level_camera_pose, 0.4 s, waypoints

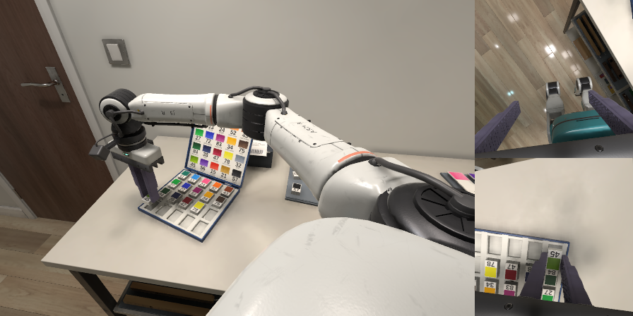R -245 427 431, 0 100 0, -88 0 47, 25. L -236 159 -45, 0 100 0, 57 0 82, 128. Base. Head -55 35. Camera 477, 0 57 82, 100 0 0
R439607358500600500412500547025 L441540239500600500557500582128 B500500500 E500500

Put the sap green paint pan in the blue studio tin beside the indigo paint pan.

R439610358500600500412500547020
